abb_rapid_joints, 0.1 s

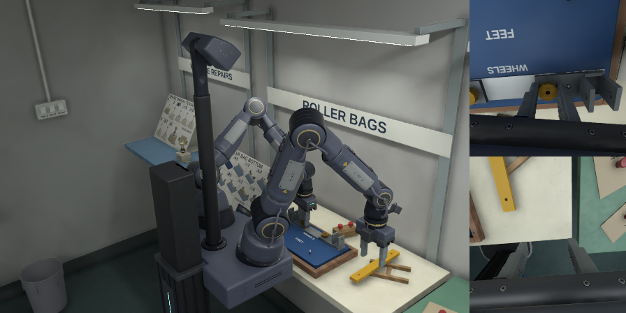R joints 28 6 -10 120 -21 44 -24, 293 -420 182, 0 0 -100, 0 -100 0, 58. L joints -5 58 26 105 -61 48 -115, 412 16 67, 0 0 -100, 17 99 0, 26. Torso joints 589. Base. Camera -690 -1155 1030, 51 77 -38, 82 -57 -6
T_ROB_R: MoveAbsJ [27.7,6.0,-10.2,119.6,-21.0,43.8,-23.9], vmax, fine, tool0;
T_ROB_R: g_MoveTo 57.7;
T_ROB_L: MoveAbsJ [-5.0,57.6,26.0,105.1,-60.9,48.0,-115.5], vmax, fine, tool0;
T_ROB_L: g_MoveTo 25.7;
Set_torso [589.2];
Set_base [0.0,0.0,0.0];

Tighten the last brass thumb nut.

T_ROB_R: MoveAbsJ [27.7,6.0,-10.2,119.6,-21.1,43.7,-23.9], vmax, fine, tool0;
T_ROB_L: MoveAbsJ [-4.1,58.0,27.2,105.1,-61.8,48.9,-123.0], vmax, fine, tool0;
T_ROB_L: g_MoveTo 36.7;
Set_base [-0.1,-0.1,0.0];
